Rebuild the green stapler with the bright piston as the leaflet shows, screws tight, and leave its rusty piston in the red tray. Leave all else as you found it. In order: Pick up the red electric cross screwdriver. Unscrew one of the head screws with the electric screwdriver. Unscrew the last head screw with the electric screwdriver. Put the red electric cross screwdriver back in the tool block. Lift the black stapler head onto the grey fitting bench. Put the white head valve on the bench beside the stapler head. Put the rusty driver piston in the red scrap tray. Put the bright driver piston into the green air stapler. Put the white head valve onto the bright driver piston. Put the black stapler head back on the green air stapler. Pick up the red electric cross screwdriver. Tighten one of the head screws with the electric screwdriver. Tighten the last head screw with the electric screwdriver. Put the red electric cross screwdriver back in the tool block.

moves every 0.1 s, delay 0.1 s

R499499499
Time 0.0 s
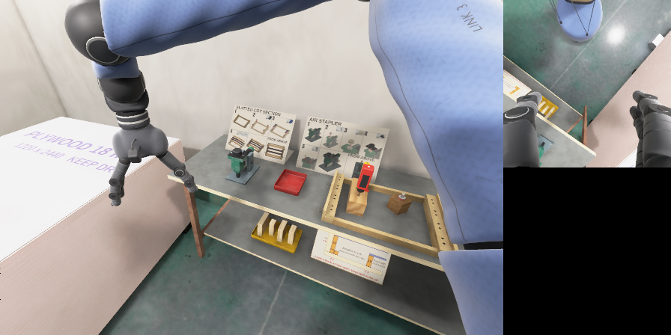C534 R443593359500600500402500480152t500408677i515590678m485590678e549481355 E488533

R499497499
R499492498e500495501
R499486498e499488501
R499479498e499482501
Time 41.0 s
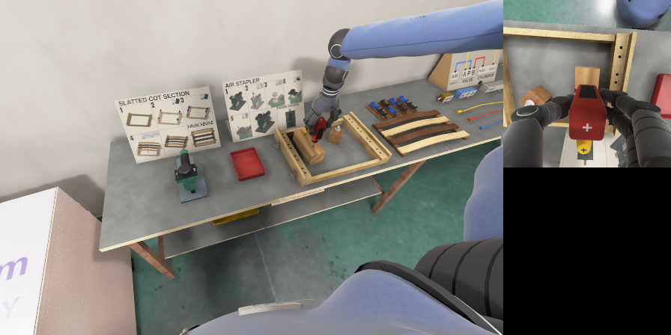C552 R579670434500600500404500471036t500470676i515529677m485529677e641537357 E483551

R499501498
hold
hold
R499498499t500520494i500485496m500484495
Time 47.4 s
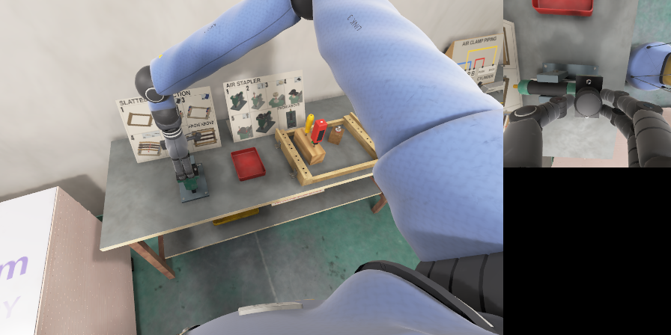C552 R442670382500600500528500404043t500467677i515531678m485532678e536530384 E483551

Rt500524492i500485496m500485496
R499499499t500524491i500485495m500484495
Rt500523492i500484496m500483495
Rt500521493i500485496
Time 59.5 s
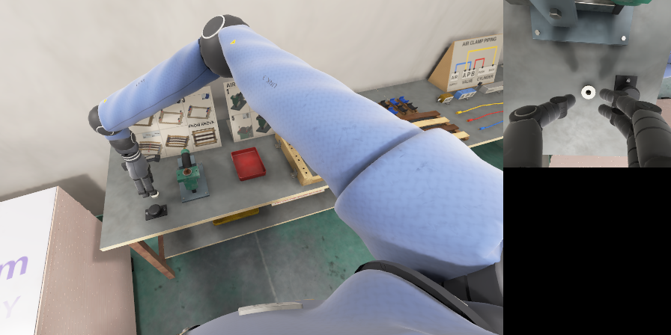C552 R399694380501600498528498404041t500468676i515531678m485532678e492555371 E483551

R502449499496493500500
R505452500494489500500
R508458500493485501500e510471502
R511465500492484501500t500505500i500496500m500496500
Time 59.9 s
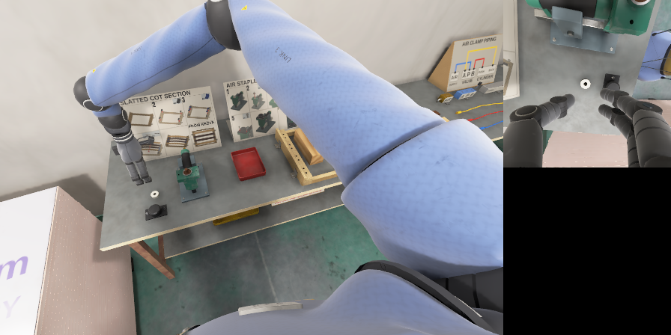C552 R401673380500600493539493408042t500467677i515532678m485532678e497540373 E483551

R515469500492483501500t500506500i500495500m500495500
R520473500492483501500t500506500i500495500m500495500
R526479501492483501500t500505500i500495500m500495500
R530486501492483501500i500495500m500495500
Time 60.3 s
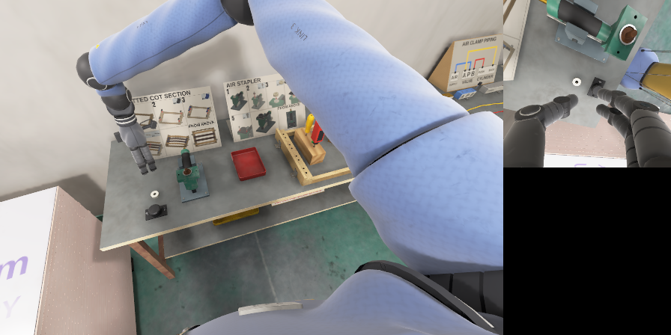C552 R408661380501598482561486422031t500474677i515527678m485527678e504529374 E483551

R533492501492483502500t500505498i500496499m500496499
R534497500491483502500t500501500i500498500m500498500
R534499500492483501500m500499500
R533499500492483501500e508492501
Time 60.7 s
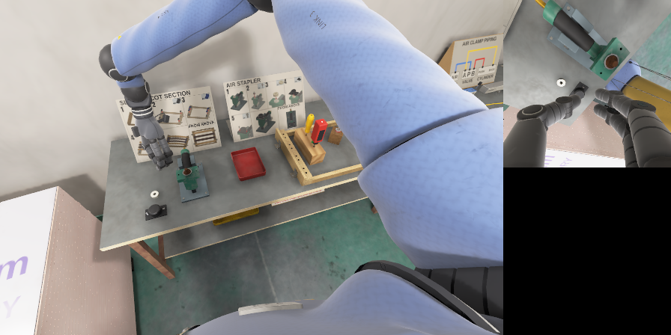C552 R422659381503596471579480442023t500477676i515523678m485523678e514525377 E483551

R535501500493484501500
R535504499493486501500
R529511499495490500500
R519517500497494500500
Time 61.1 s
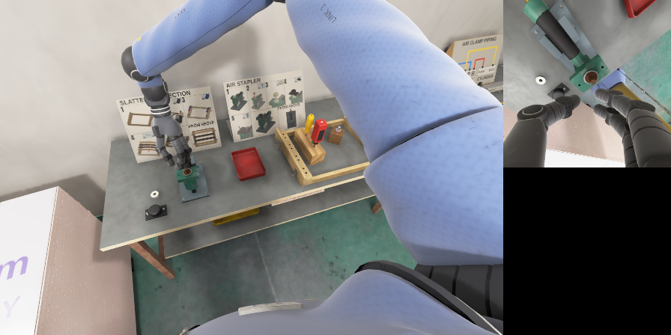C552 R437660381509593463590477463023t500477677i515522678m485522678e520521378 E483551

R507518499
R501515499
R499510498
R499506498
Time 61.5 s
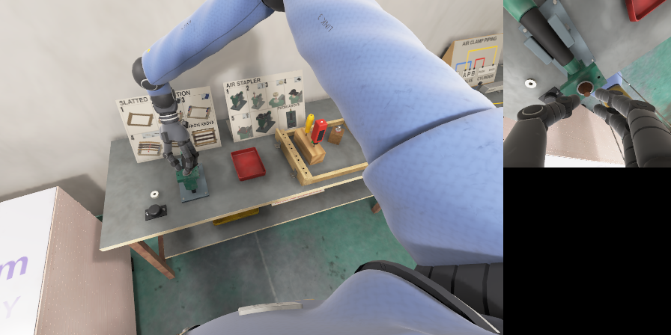C552 R440667381510592462591476466023t500477677i515522678m485522678e520525379 E483551

hold
hold
R500499499
hold
Rt500505500i500496500m500496500
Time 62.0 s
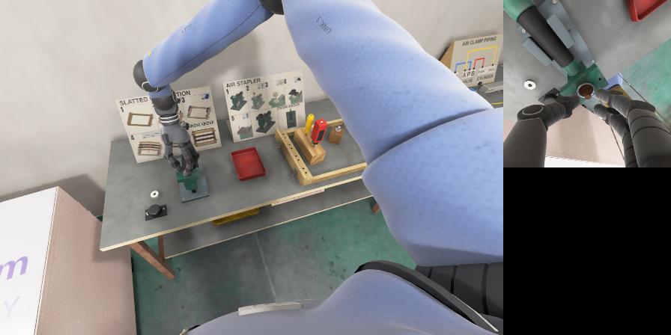C552 R440669381510592462591476466023t500477677i515522678m485522678e520526379 E483551

R499501499t500506500i500495500m500495500
R500502500t500506500i500495500m500495500
Rt500506500i500495500m500495500
Rt500506500i500495500m500495500
Rt500501500i500495500m500495500
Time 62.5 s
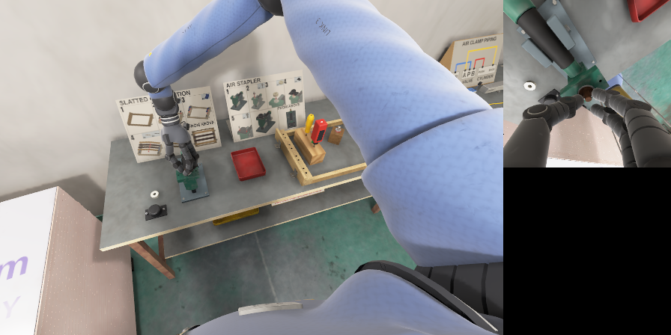C552 R440670381510592462591476466011t500483677i515517678m485517678e520527379 E483551

Rt500500499i500495500m500495500
Ri500499500m500495500
Rm500495500
Rt500505498i500497499m500498499
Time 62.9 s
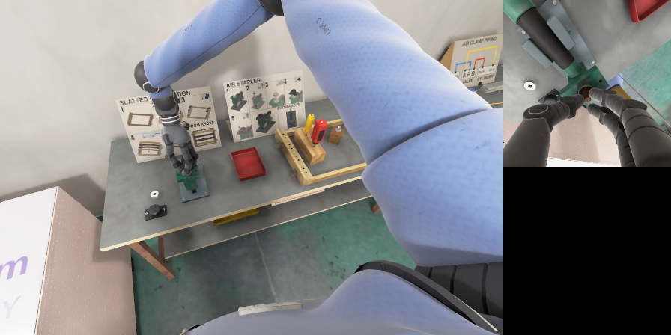C552 R440669381510592462591476466006t500483677i515513678m485511678e520527379 E483551

Rt500511496i500492497m500495497
Rt500517493i500487495m500491495
Rt500519491i500486494m500491495
Rt500518492m500494497
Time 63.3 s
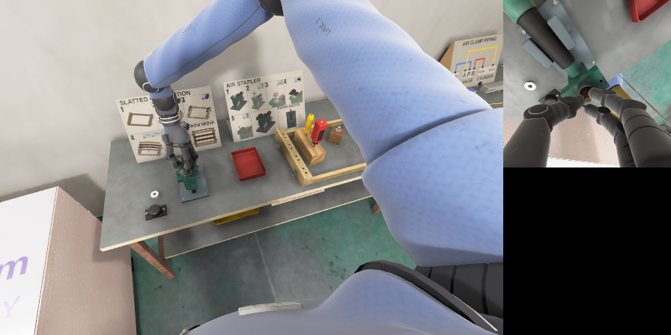C552 R440670381510592462591477466001t500485677i515512678m485504675e520527379 E483551

R501497498
R501490498m500499500
R501480498500500499500
R500465498i500487495m500498500
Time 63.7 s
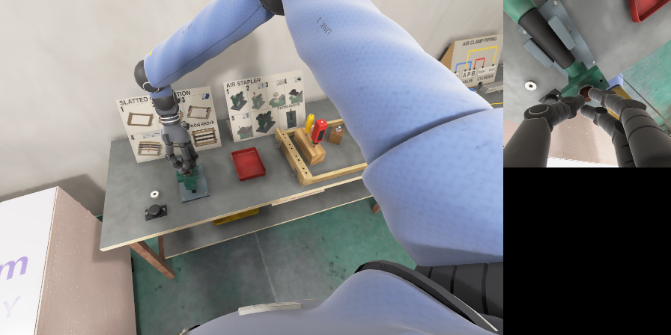C552 R440669381510592462591477466000t500487676i515510677m485500673e521526379 E483551

R499456498t500512495i500488495m500499500
R501458500t500509496i500492497m500499500
R506466504500500499500t500509496i500495498m500496499
R516477513502500500500t500512494i500493497m500494498
